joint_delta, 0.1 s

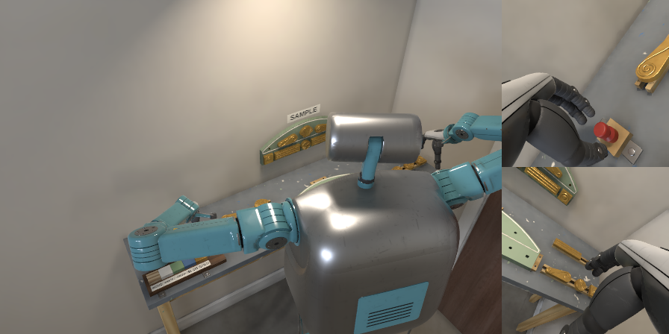R joints 31 123 -40 132 84 -30 36, 369 -431 239, 0 0 -100, 100 0 0, 96, tips 15 -12 123, 21 106 124, 4 106 125. L joints 16 90 -39 115 49 -33 44, 420 432 66, -1 0 -100, -100 5 1, 38, tips 15 -20 125, 24 -73 125, 7 -73 126. Torso joints 326. Base. Camera -561 404 1151, 75 -14 -65, -23 -97 -4

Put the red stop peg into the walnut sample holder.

L496480497497471494514501t500500500i500501500m500500500 B500500500
